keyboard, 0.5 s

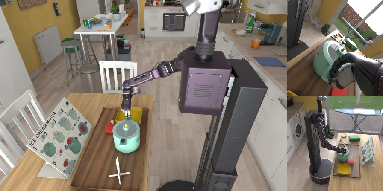R -115 803 960, 1 100 0, -13 0 -99, 27, tips 11 20 104, 20 60 105, 5 59 105, -8 36 47, -18 35 43. Base. Camera 956, -1 56 83, 100 2 0

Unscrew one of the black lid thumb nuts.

> d1 f1 s1 i1 e49 z8 thumb 1 -1 1 index 0 2 0 middle 0 4 0 ring 0 -2 8 little 0 -1 5
